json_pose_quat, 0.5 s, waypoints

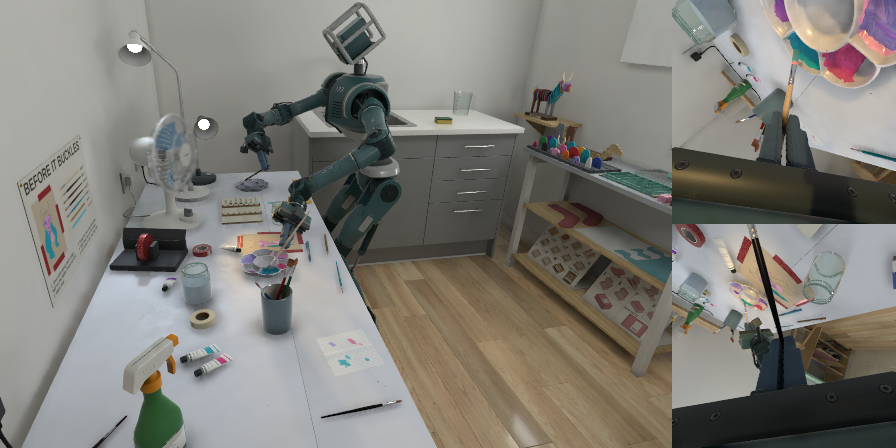R 450 275 205, -14 76 -63, -63 -56 -53, 3. L 433 694 97, 35 81 -47, -81 2 -58, 7. Base. Camera 572 1831 685, -23 -88 -42, -97 23 3
{"right": {"position": [0.450, 0.275, 0.205], "rotation": [0.377, -0.859, 0.279, 0.205], "gripper": 0.003}, "left": {"position": [0.433, 0.694, 0.097], "rotation": [0.504, -0.691, 0.506, 0.115], "gripper": 0.007}, "base": [0.000, 0.000, 0.000]}

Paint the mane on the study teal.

{"right": {"gripper": 0.000}, "left": {"position": [0.432, 0.693, 0.081], "rotation": [0.501, -0.692, 0.506, 0.113], "gripper": 0.000}}
